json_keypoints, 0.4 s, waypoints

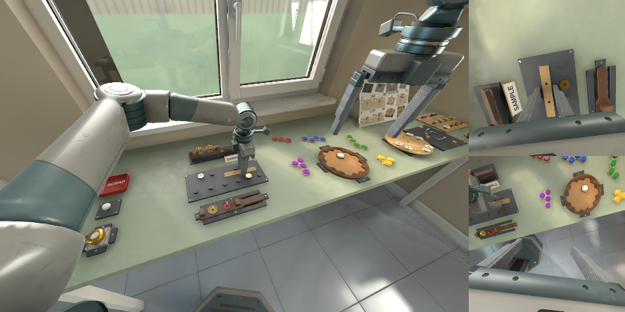R 501 -286 321, 0 0 -100, 0 -100 0, 128. L 615 16 26, 0 0 -100, -93 -36 0, 34. Camera 139 6 539, 73 7 -68, 9 -100 0
{"right": {"points": [501.4, -286.4, 440.8, 501.1, -212.4, 320.8, 501.0, -360.4, 320.7]}, "left": {"points": [614.2, 15.9, 145.9, 589.6, 5.7, 25.8, 639.9, 25.4, 26.0]}}

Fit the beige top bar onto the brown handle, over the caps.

{"right": {"points": [500.9, -286.0, 440.9, 500.8, -212.1, 320.9, 500.7, -360.1, 321.0]}, "left": {"points": [614.6, 15.4, 139.9, 589.4, 5.9, 19.9, 639.7, 25.6, 19.9]}}
